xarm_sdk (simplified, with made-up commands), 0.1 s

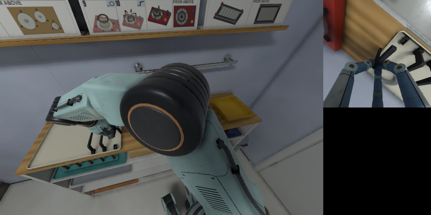R 456 276 113, 31 -32 -90, 14 95 -29, 2, tips 0 -14 146, 5 5 144, -4 5 144. Base. Head -23 45. Camera 58 179 584, 65 -27 -71, -39 -92 0
arm.set_servo_cartesian([456.2, 276.2, 112.6, -162.0, 19.6, 177.8])
arm.set_gripper_position(12)
arm.move_thumb(0.0, -13.7, 146.4)
arm.move_index(5.3, 4.8, 143.6)
arm.move_middle(-3.7, 4.9, 144.4)
base.move(0.0, 0.0, 0.0)
head.move(-22.7, 44.9)

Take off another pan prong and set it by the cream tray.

arm.set_servo_cartesian([432.0, 317.4, 103.6, -160.4, 17.9, 178.3])
arm.set_gripper_position(0)
arm.move_thumb(0.0, 2.4, 137.3)
arm.move_index(-8.0, -4.2, 134.5)
arm.move_middle(10.5, -6.1, 133.2)
base.move(0.1, 0.0, 0.0)
head.move(-22.5, 44.9)
